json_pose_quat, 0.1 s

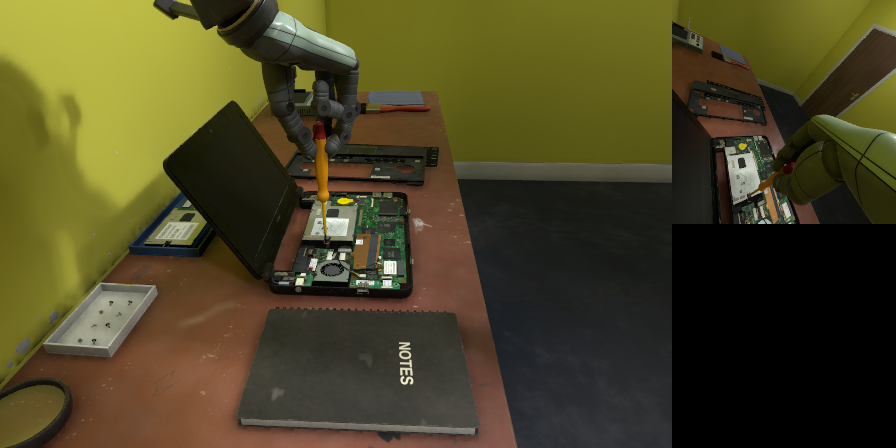R 267 482 161, 5 -7 -100, 70 -71 8, 3, tips 19 45 148, 30 66 149, 8 69 149, -14 52 67. Camera -289 379 359, 86 13 -49, 13 -99 -4
{"arm": {"position": [0.267, 0.482, 0.161], "rotation": [0.041, 0.924, 0.379, 0.011], "gripper": 0.003, "thumb": [0.019, 0.045, 0.148], "index": [0.030, 0.066, 0.149], "middle": [0.008, 0.069, 0.149], "ring": [-0.014, 0.052, 0.067]}}

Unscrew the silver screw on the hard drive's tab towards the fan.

{"arm": {"position": [0.266, 0.481, 0.159], "rotation": [0.042, 0.896, 0.443, 0.016], "gripper": 0.000, "thumb": [0.019, 0.062, 0.142], "index": [0.028, 0.058, 0.146], "middle": [0.007, 0.058, 0.144], "ring": [-0.014, 0.051, 0.068]}}
